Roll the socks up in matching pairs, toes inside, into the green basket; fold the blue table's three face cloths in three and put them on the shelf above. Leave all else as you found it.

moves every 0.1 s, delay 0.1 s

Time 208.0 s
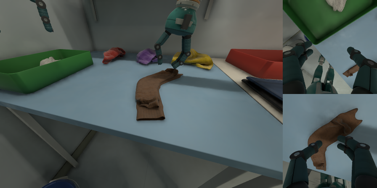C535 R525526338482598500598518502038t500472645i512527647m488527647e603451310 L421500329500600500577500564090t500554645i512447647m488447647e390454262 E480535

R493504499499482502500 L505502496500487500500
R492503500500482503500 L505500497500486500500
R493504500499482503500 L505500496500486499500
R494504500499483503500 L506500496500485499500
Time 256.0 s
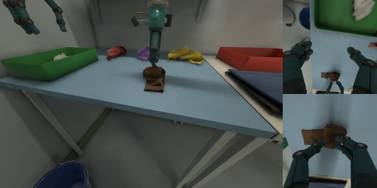C535 R511524343499600493516507598026t500478645i512521646m488521646e574437319 L424500345499600500518500598090t500554645i512447647m488447647e405453274 E480535

R503504506497508501500
R504505509497510501500
R505506510496510501500
R505506509496510502500
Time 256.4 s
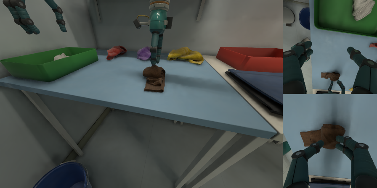C535 R513526346496599489529512595030t500476645i512523646m488523646e575440319 L424500345499600500518500598090t500554645i512447647m488447647e405453274 E480535

R504507508496510502500
R504507508497510501500
R503509507497509501500
R502509506497507501500
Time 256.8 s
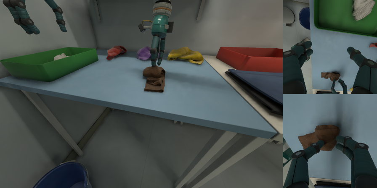C535 R514529349492598484540517590030t500476645i512523646m488523646e575442320 L424500345499600500518500598090t500554645i512447647m488447647e405453274 E480535

R502510504498505500500
R502511502499503500500
R501511501e498503501
R500511500e497502501
